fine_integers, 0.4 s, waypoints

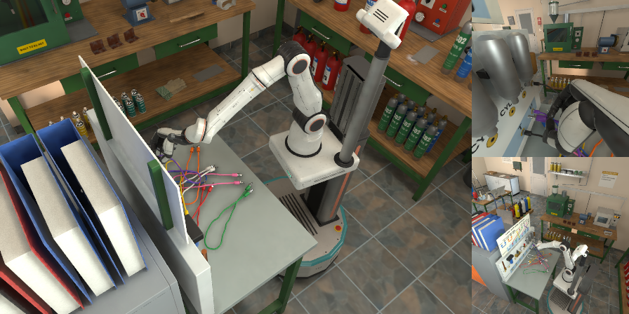R 730 -95 193, 59 9 -80, 15 -99 -1, 0, tips 23 54 155, 27 73 157, 9 64 89, -14 61 80, -31 59 72. Base. Camera 831 952 1409, -26 -58 -77, -92 39 1
73000,-9524,19264,-29235,-2178,-9735,0,2300,5371,15547,2655,7341,15707,949,6440,8903,-1415,6126,7956,-3111,5936,7196,0,0,0

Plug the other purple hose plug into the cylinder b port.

76886,-8577,18664,-29300,-2178,-9815,0,2650,6990,14674,2986,5863,14811,946,6449,8906,-1436,6163,7938,-3030,5873,7272,-38,32,-2
